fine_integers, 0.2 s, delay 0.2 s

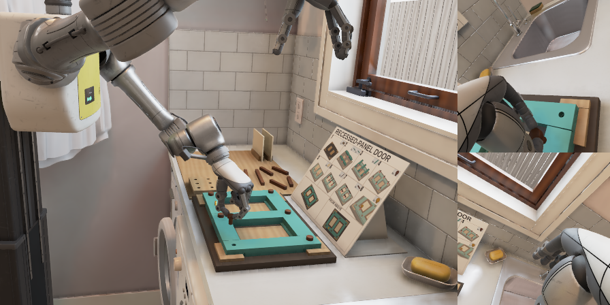R 626 -317 528, 0 0 -100, 99 -11 0, 104, tips 9 -10 133, 25 112 135, 7 113 135, -11 113 131. L 508 -152 95, 0 1 -100, -80 60 1, 5, tips 17 -34 122, 19 -63 123, 7 -48 69, -11 -46 61. Base. Camera 423 -1147 560, 7 96 -28, 100 -6 5
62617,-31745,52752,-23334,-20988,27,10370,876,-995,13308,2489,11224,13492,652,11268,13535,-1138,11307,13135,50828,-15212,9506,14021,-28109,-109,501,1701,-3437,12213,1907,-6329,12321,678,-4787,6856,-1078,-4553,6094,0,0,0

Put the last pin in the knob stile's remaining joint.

62607,-31754,52745,-23330,-20995,27,10370,877,-993,13308,2491,11222,13493,654,11266,13535,-1140,11305,13136,51419,-20504,8070,14020,-28116,45,0,1700,-3910,12075,1974,-5903,12152,679,-4789,6848,-1076,-4556,6087,0,3,2
